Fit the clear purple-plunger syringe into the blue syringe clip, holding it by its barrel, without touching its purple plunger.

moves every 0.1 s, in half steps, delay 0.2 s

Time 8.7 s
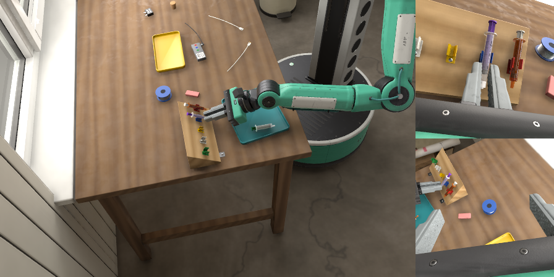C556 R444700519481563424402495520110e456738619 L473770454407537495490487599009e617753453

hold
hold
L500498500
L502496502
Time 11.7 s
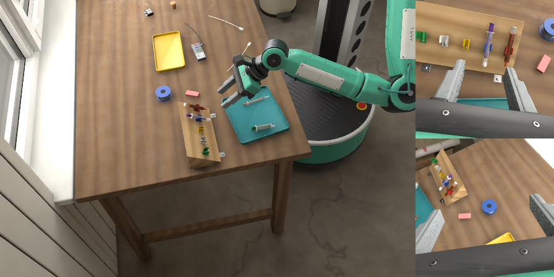C556 R444700519481563424402495520110e456738619 L488750454426566488483500599050e616737439

hold
hold
hold
hold
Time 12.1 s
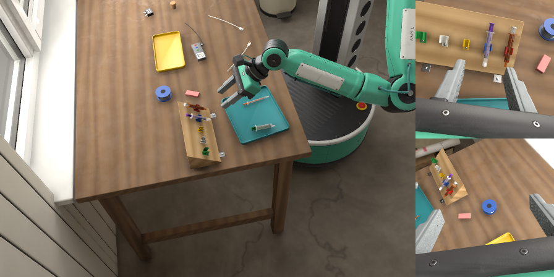C556 R444700519481563424402495520110e456738619 L488750454426566488483500599050e616737439

done
